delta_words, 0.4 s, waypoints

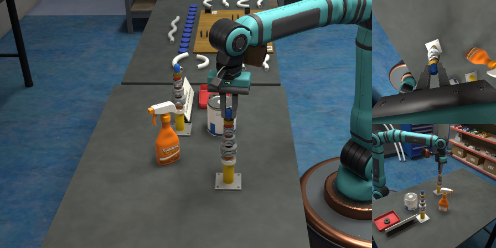R 91 721 1214, 0 100 0, -97 0 22, 19. Camera 967, -2 53 85, 100 4 0

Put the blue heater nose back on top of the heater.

R down 12 tipaway 0 close 17
